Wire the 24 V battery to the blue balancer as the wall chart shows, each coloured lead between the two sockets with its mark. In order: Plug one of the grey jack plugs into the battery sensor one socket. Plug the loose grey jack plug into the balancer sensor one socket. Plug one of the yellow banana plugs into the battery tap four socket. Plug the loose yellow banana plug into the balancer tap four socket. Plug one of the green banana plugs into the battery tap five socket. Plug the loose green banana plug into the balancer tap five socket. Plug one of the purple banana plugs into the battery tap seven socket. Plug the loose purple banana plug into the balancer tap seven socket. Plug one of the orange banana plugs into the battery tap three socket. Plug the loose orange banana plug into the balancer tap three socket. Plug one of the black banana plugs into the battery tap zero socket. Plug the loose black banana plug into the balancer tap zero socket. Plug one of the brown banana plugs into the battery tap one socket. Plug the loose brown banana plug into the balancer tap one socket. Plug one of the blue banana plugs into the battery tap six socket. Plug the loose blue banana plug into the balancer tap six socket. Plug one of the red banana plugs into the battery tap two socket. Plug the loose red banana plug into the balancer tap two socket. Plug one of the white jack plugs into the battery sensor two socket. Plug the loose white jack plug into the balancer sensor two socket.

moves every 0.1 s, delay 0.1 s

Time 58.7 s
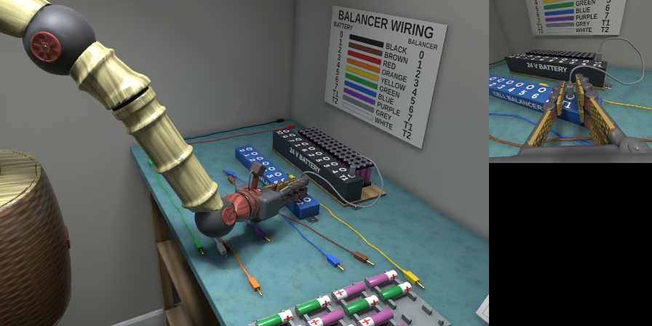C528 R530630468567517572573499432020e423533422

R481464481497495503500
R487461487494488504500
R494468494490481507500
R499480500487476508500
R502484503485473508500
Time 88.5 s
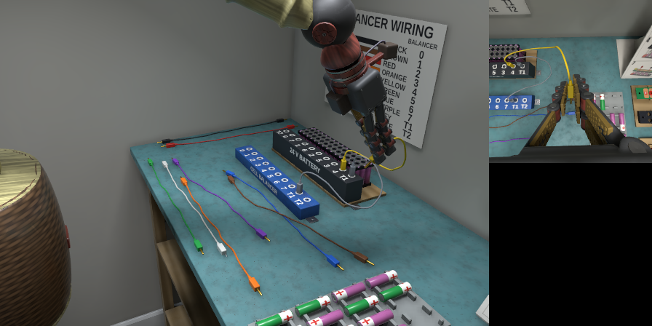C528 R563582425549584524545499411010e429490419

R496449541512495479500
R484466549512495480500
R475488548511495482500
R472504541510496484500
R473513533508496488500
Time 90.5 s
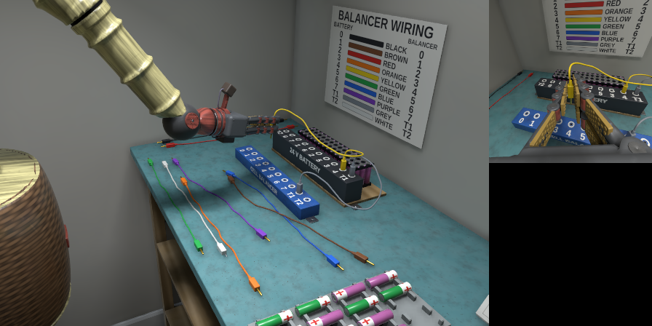C528 R516610503573527562565499424010e406509441

R500528499
R499515499
R499507499
R500506500
R500504500
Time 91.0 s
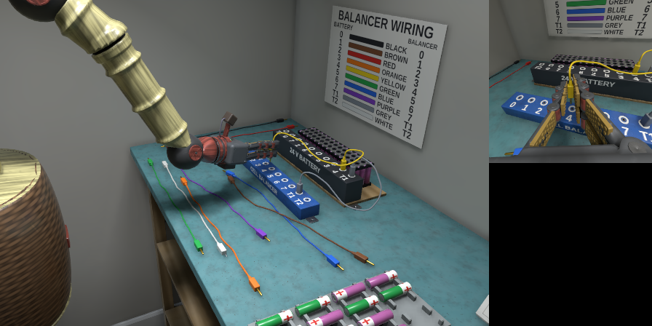C528 R516622503573527563566499424010e410515442

hold
hold
hold
hold
hold
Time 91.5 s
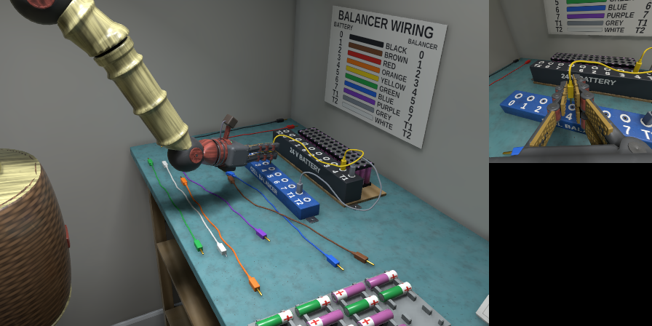C528 R516623504573527563566499424010e411516442

R500498498
hold
R500498498
hold
hold
hold
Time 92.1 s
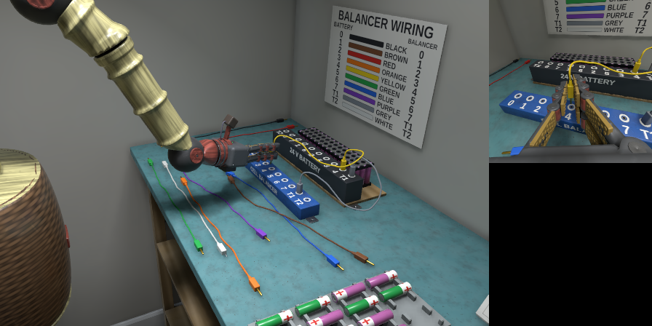C528 R517623503573527563566499424010e411516442

R499499499503500497500
R499500499505500494500
R499502499506500493500
R500501499507501492500
R499501498507501492500
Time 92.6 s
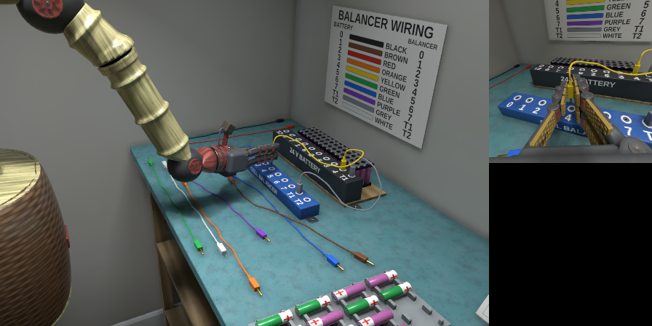C528 R517624503575518564565498424010e413520443

R499500498506500492500
R499499499504500495500
hold
hold
hold
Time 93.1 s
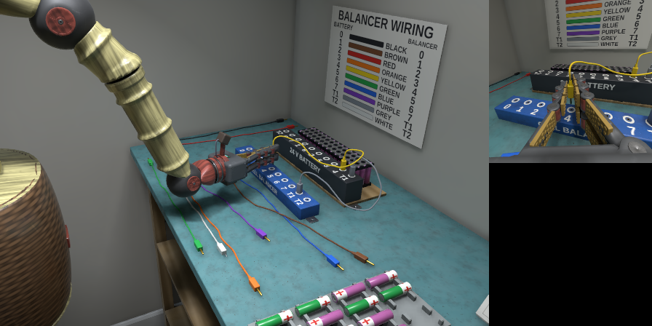C528 R517625503576506564565498424010e417527444

R500499499e506502502
R501501500e508504503
R502503501e509506504
R501506501501500500500e508508504
R501504501e509506504
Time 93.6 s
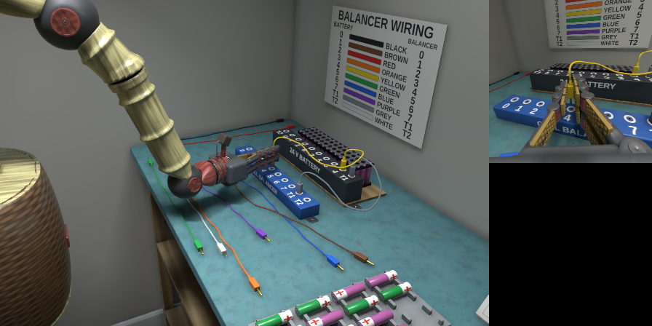C528 R517626504576506565565498424010e419528444

R499504500e509505504
R498502499
R496502497
R495501495
R494502494
